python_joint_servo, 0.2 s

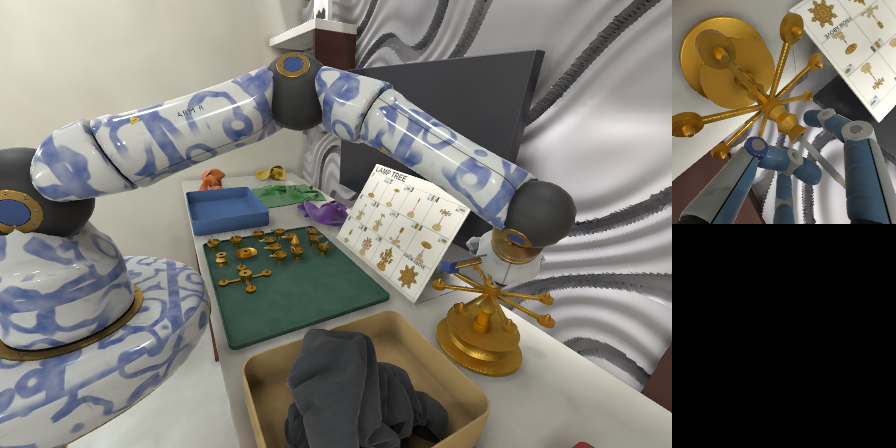R joints 4 65 -51 73 99 76 -111, 702 -192 971, 60 41 -69, 57 39 73, 48, tips 0 28 102, 29 17 147, -29 17 147. Torso joints 575. Base. Camera 203 -461 1255, 46 80 -39, 88 -48 4
arm.servo_j([0.065, 1.127, -0.895, 1.282, 1.734, 1.320, -1.931])
arm.gripper.move(0.048)
arm.move_thumb(0.000, 0.028, 0.102)
arm.move_index(0.029, 0.017, 0.147)
arm.move_middle(-0.029, 0.017, 0.147)
torso.move(0.575)
base.move(0.000, 0.000, 0.000)

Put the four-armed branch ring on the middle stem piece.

arm.servo_j([0.069, 1.100, -0.931, 1.359, 1.725, 1.390, -2.005])
arm.move_index(0.030, 0.017, 0.146)
